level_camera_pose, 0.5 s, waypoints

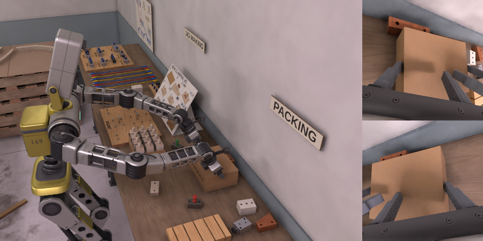R 163 1033 1257, 33 82 47, 48 29 -83, 90. L 117 1029 1388, 58 77 -27, 10 -39 -92, 85. Base. Camera 1136, 0 53 85, 100 0 0
R541758564533582547548529417090 L529757597558577473510461408085 B500500500

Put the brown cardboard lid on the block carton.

R540732565532581548549529418089 L529731596558577472509460409084
